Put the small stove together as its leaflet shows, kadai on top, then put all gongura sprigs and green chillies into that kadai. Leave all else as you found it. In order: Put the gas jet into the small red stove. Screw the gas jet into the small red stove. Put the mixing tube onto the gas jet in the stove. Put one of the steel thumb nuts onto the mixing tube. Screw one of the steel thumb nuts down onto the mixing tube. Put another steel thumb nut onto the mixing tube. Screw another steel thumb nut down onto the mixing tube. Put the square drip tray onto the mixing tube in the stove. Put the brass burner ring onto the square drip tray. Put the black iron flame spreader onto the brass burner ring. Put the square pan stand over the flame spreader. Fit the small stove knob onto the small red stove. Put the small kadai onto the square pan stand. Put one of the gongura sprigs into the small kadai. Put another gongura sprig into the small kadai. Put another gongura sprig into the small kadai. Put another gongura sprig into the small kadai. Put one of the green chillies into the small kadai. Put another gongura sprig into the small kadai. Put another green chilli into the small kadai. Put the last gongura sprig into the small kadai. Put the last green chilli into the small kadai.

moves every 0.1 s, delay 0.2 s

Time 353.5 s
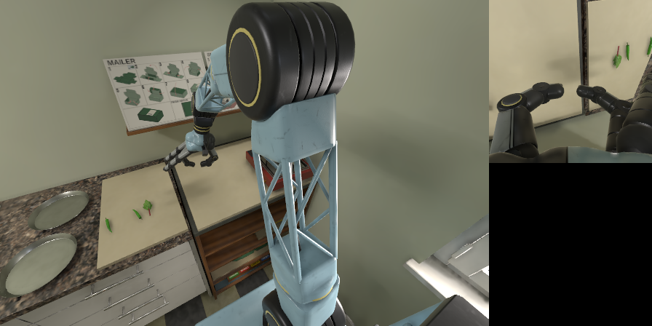C539 R444629403477597498408478468020t500477658i530625657m500521660r470623659e511511313

R438520473501493497500
R438520472501494497500
R437521472501494497500
R437521472501493497500
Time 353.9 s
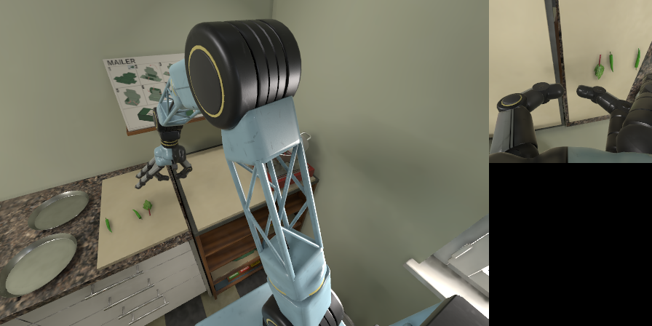C539 R418638392482598498410483459020t500477658i530625657m500521660r470623659e498515315

R438521473500493497500e458519504
R438521473500494497500
R438522472501494498500
R439524473501494498500
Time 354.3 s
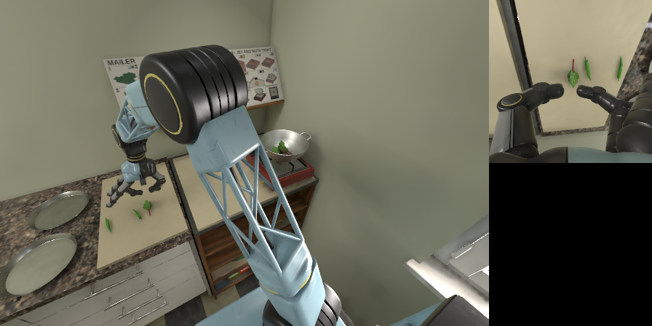C539 R392646380488599497414488451020t500477658i530625657m500521660r470623659e482522318

R442525475500495498500
R446527477500496498500
R453526479500496499500
R463522483500497500500e470524497
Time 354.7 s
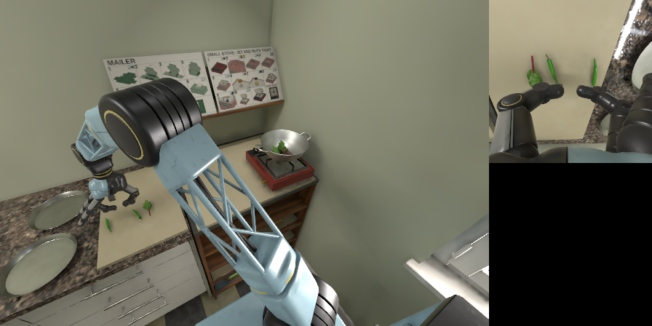C539 R367657369493600496417492444020t500477658i530625657m500521660r470623659e463533320

R474517489
R487509495501499501500
hold
hold
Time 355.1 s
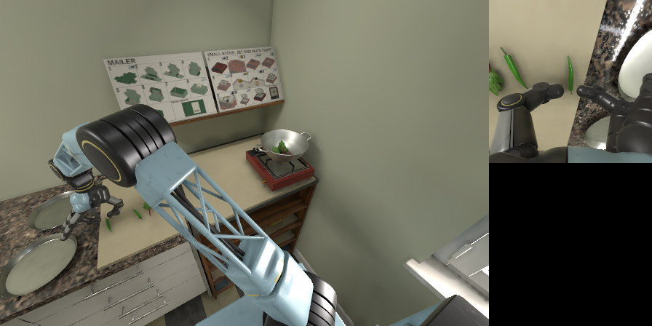C539 R352666363495600496419493442020t500477658i530625657m500521660r470623659e450544319

hold
R500509499499499500500
R500517498499498500500
R500519499499498500500
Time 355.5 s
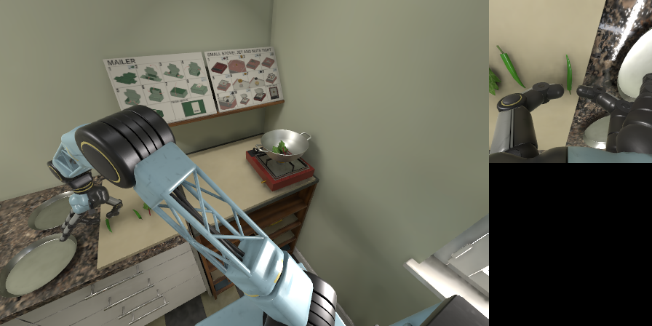C539 R352666363494600497419493441020t500477658i530625657m500521660r470623659e449545319

R500514499
R500511500500499500500
R500511500
R500508500
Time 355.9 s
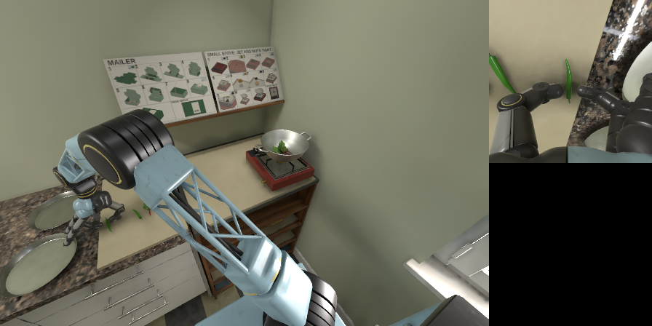C539 R352673362494600495421493439020t500477658i530625657m500521660r470623659e447547321

hold
hold
Rt500501501m500498500r500502498
Rt500504501m500495500
Rm500495500
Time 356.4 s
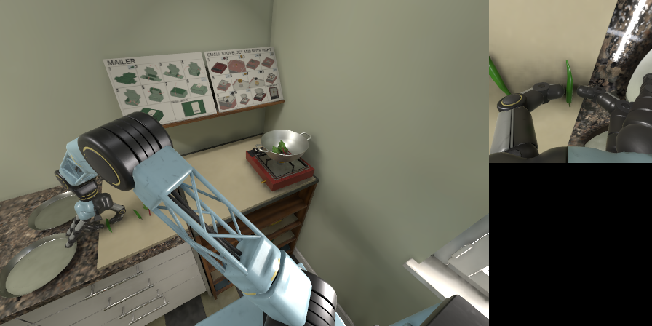C539 R352675362495600495421493439020t500477657i530625657m500521660r470623659e446549321

Rt500504501m500495500
Rt500504500m500495500
Rm500495500
Rt500504500m500495500
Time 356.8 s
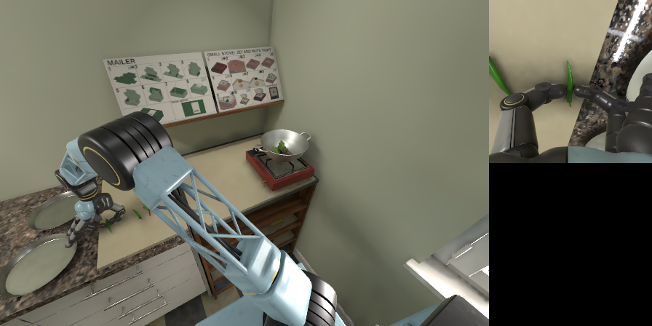C539 R352675362495600496421493439012t500480658i530625657m500516660r470622659e446549321

Rt500504500m500498499
Rt500501499i500498501m500496497r500502498
Ri500494505m500495497r500499500
Rt500502498i500494505m500494497r500498502
R500498500t500503499r500499501
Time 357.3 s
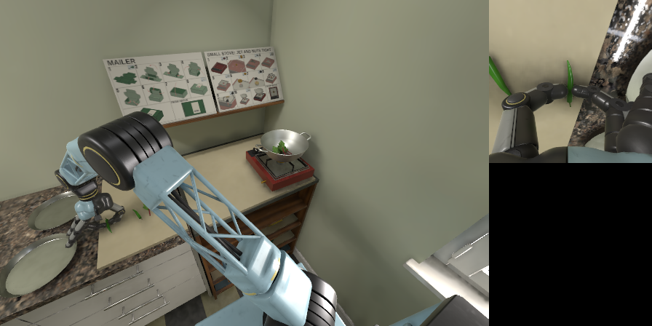C539 R352675362495600496421493439005t500483658i530625657m500512661r470622659e446549321

R500494500i500495504r500500499
R500488500i500494504m500496498r500500499
R500484500i500495504r500499501
R500483500r500495504
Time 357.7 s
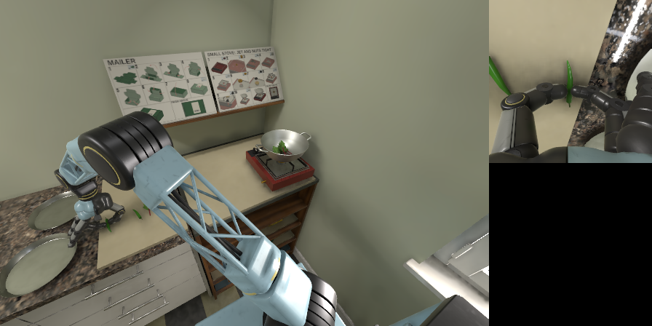C539 R352674362495600495421493439004t500483657i530618662m500511660r470618663e446548321

R500484500
R501489500i500499501r500498501
R501495500r500499500
hold
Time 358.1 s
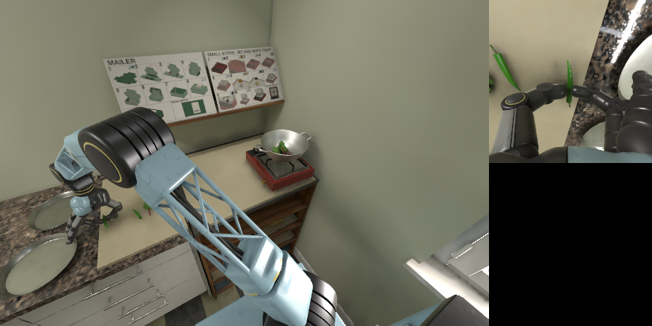C539 R352668362494600495421493439004t500483657i530613666m500511660r470614666e448546320

hold
R510491505500501501500
R522482510500503502500
R538471517500504503500
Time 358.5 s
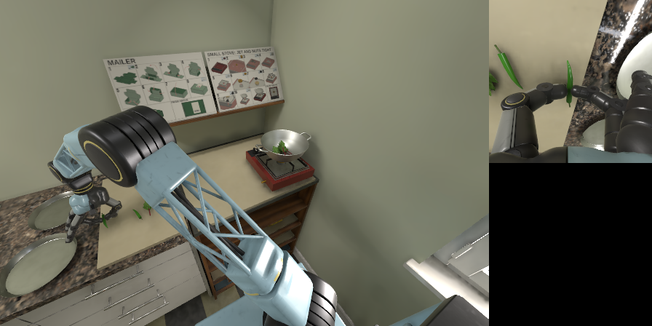C539 R352666362495600495421493439004t500483657i530613667m500511660r470613666e449545320

R549467520500505503500
R556467524500506504500e547465495
R560470526500507504500e548467494
R562473527499507504500e548471495
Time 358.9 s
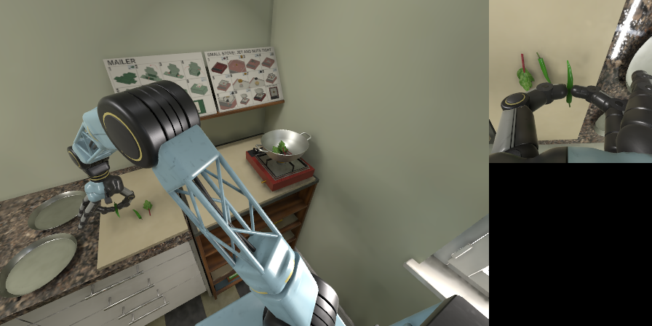C539 R366657368490599496418490443004t500483657i530613667m500511660r470613666e462534320

R563475528499508504500e547474495
R563477528499508505500e545478493
R563477527499507505500
R563477527499507504500
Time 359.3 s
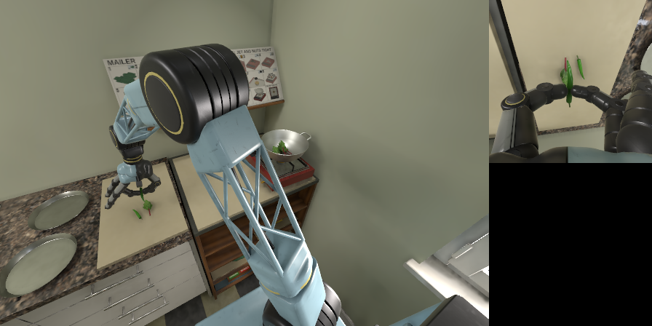C539 R394644381482598498413483453004t500483657i530613667m500511660r470613666e482522318

R563477528499507504500
R563478528499507504500
R563478528499508505500
R563477528498508505500
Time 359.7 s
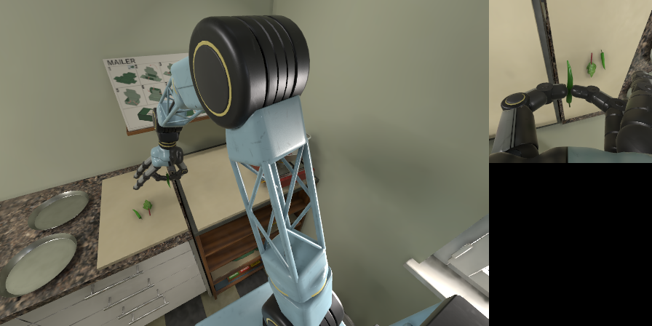C539 R420634392474597499411475463004t500483657i530613667m500511660r470613666e500514314

R563477527498507505500
R563478528498507504500
R563478528498507504500
R563479528498507504500
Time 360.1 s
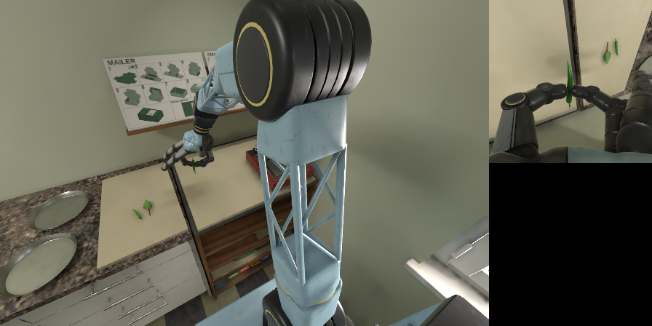C539 R447624404466594500409468473004t500483657i530613667m500511660r470613666e513510310

R563480528498507505500
R564483527498506504500
R564485528498506503500
R565488529497506502500
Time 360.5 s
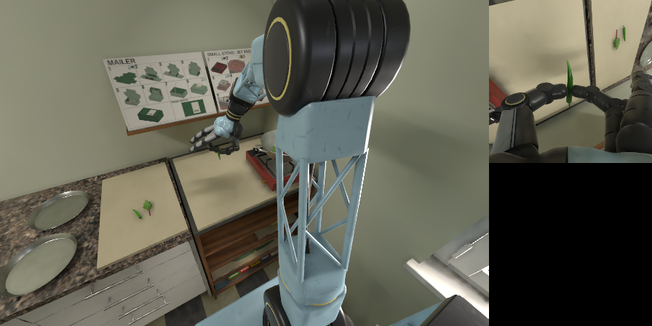C539 R473615416460592501410460483004t500483657i530613667m500511660r470613666e521509310

R565491529497505502500e506506523
R566495529498505501500e505508527
R565497529498505501500
R565499529498505500500
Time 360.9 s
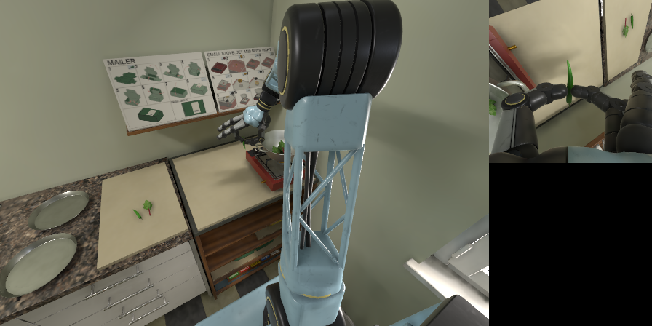C539 R497611427457590501410457491004t500483657i530613667m500511660r470613666e525511317

R565501529498504500500
R564504528498504499500
R560508526498504499500
R547517521499503500500
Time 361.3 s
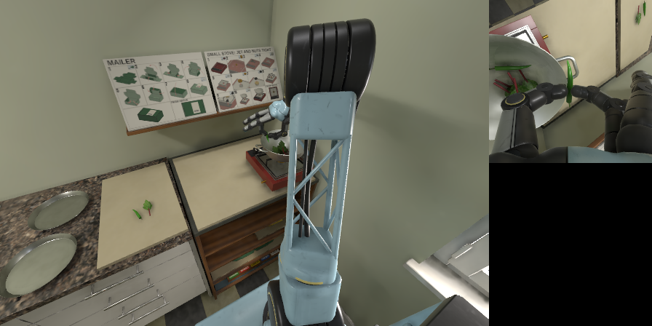C539 R527610440456590501410456499004t500483657i530613667m500511660r470613666e529516330

R533525514500502500500
R520530508
R511532505500501499500t500502499m500497499r500499501
R505532502t500501500m500499500r500500501e499508513
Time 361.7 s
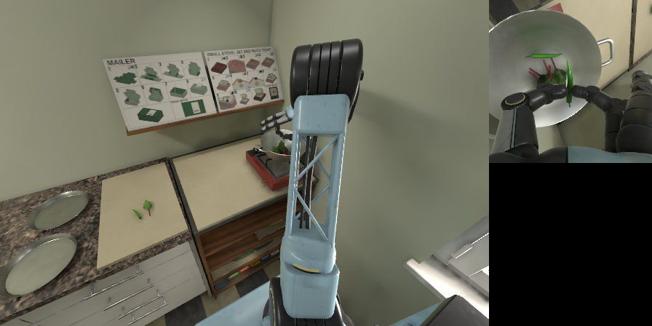C539 R546618448456590501410456503004t500483657i530613667m500511660r470613666e536523343

R502530501t500499500m500501500r500500499e498507510
R500517500r500500499e499504505
Rm500501499r500500499e500501501
Rt500498500
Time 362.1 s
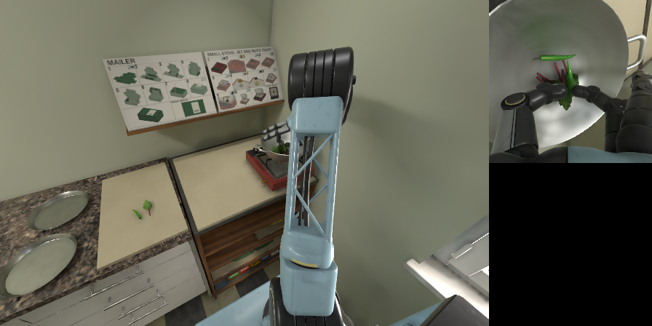C539 R548631449456590501410456504006t500482658i530613667m500512660r470612667e537526349

Rt500496500m500503500
Rt500493500i500504497m500508500r500504498
Rt500495500i500508494m500508500r500507496
Rt500498500i500509493r500508494
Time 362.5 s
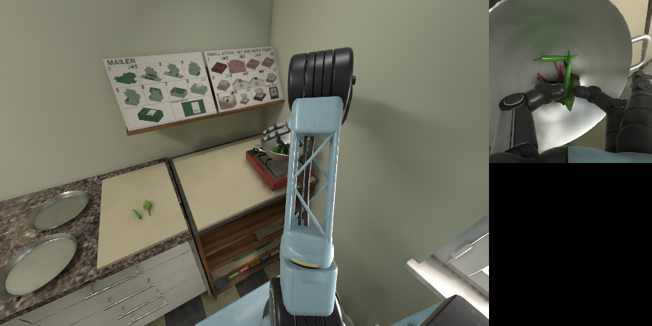C539 R548631449456590501410456504011t500480658i530613667m500514660r470613666e536527349

Ri500507494r500506495
Ri500505496r500505496
R500498500
R499486499
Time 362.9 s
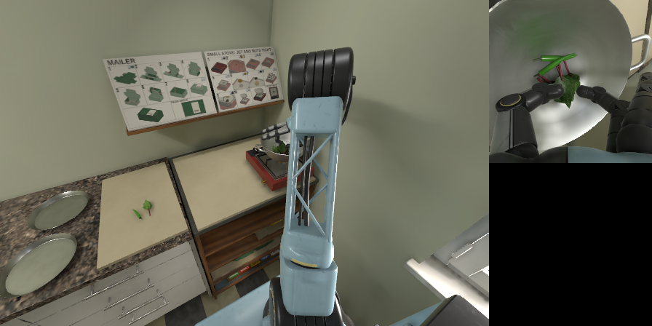C539 R548631449456590501410456504021t500476658i530622659m500521660r470622659e536527349

R497471498i500501499
R489461495
R477461490500501499500
R459472483499501497500
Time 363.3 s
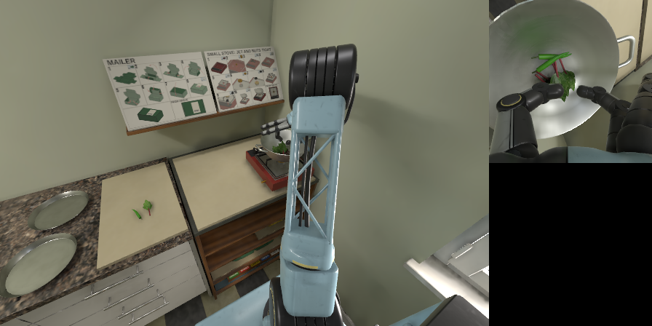C539 R547623449457590502410456504021t500476658i530624657m500521660r470624657e536525347

R445485477499501496500
R437495474499501496500
R436499473499501496500
R436500473499501496500e480487468
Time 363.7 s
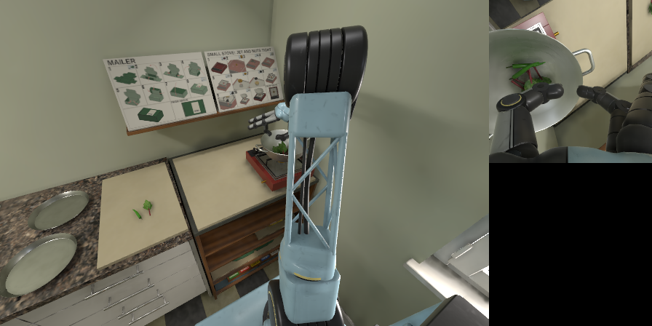C539 R529613441460592502408460506021t500476658i530625657m500521660r470624657e530518334

R437503473499501496500
R437506474499500496500
R438509474499500495500
R438513474500501495500
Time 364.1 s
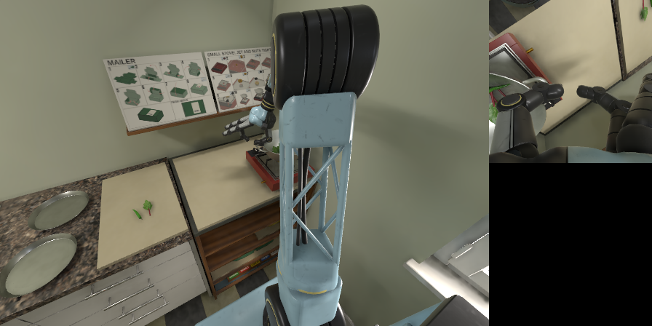C539 R506614431465594502407465507021t500476658i530625657m500521660r470624657e523512321

R438517474500501496500
R439520474499501496500
R440522475499501496500
R441525475500501496500
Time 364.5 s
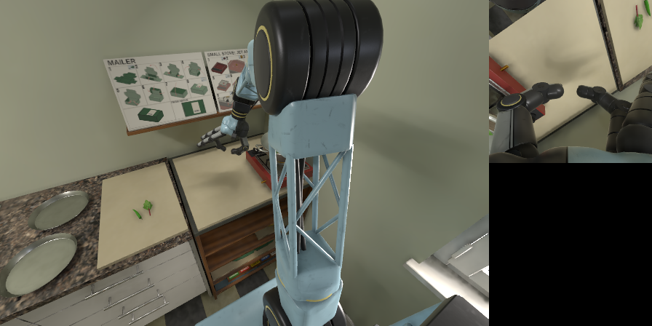C539 R477621419473596501404473509021t500476658i530625657m500521660r470624657e518510313

R442526475500501497500
R442527476500501497500
R441527476500501496500
R441527475500501496500e468509504
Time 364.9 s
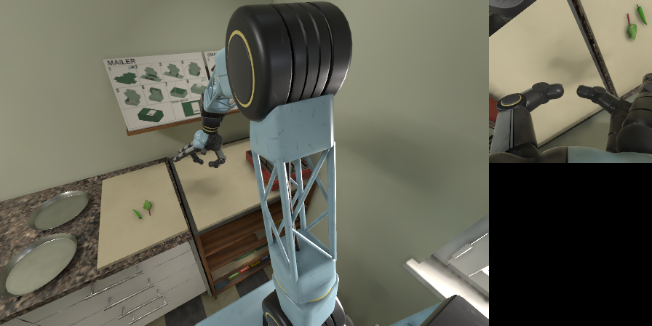C539 R452631408479598501403479511021t500476658i530625657m500521660r470624657e510511313

R442527475500501496500
R442527475500501496500
R443527476500501496500
R443528476500501497500
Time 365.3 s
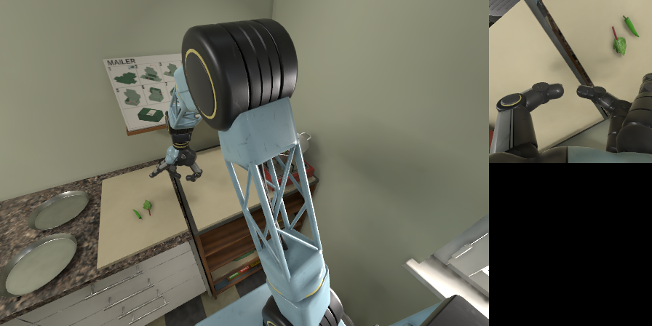C539 R428643398486599501402486513021t500476658i530625657m500521660r470624657e497515315

R445529477500501498500
R449529478500501498500
R454528480500500498500
R461524483e468517498
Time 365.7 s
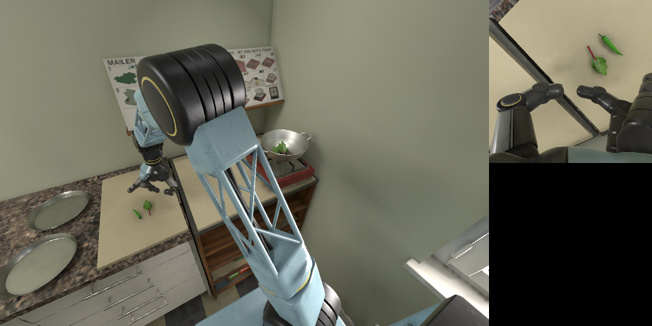C539 R404655388491600501402491515021t500476658i530625657m500521660r470624657e481522318

R470519487501500500500e475514497
R483511492
hold
hold
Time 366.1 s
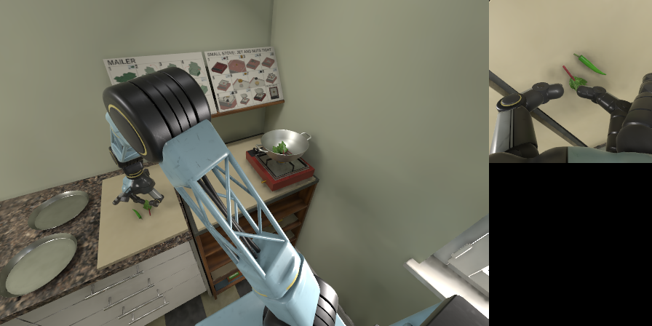C539 R389664381493600501401493515021t500476658i530625657m500521660r470624657e467530318

hold
R500509499499499500500
R500518498499497500500
R501521499
